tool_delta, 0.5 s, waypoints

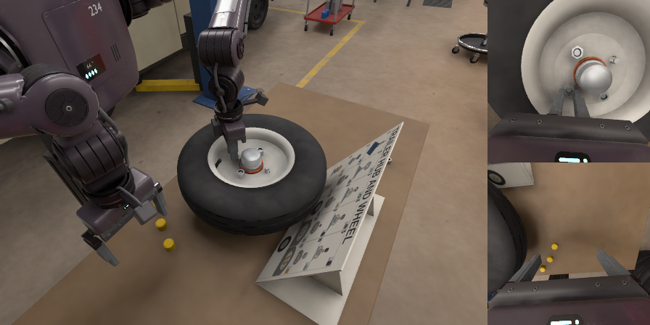R -212 443 264, -1 100 1, -55 1 -84, 110. L -49 506 545, 0 100 0, 31 0 -95, 18. Base. Camera 664, -3 71 71, 100 4 0

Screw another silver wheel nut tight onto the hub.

R500500500500500499500 L505494501500500625491 B500500500
